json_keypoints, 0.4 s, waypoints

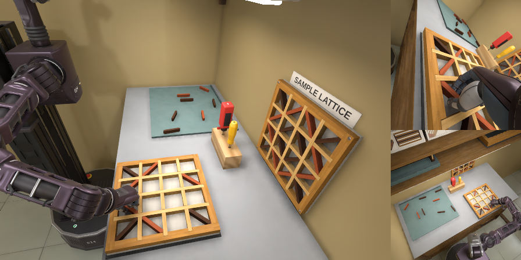R 332 -509 26, 5 0 -100, 69 73 4, 9, tips 12 28 104, 20 50 105, 5 49 106, -9 35 48, -18 35 44. Base. Camera 440 -889 614, 19 77 -61, 98 -21 5
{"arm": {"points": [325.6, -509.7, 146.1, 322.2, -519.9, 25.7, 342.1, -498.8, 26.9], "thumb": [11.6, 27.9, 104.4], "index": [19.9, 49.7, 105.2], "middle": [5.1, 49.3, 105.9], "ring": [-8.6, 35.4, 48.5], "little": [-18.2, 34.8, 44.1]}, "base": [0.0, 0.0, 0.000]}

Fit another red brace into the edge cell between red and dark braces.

{"arm": {"points": [325.5, -509.7, 146.2, 318.6, -523.5, 25.6, 345.5, -495.1, 27.1], "thumb": [11.5, 23.3, 104.4], "index": [19.9, 55.0, 105.2], "middle": [5.1, 54.7, 105.9], "ring": [-8.6, 35.4, 49.4], "little": [-17.7, 34.4, 44.2]}}
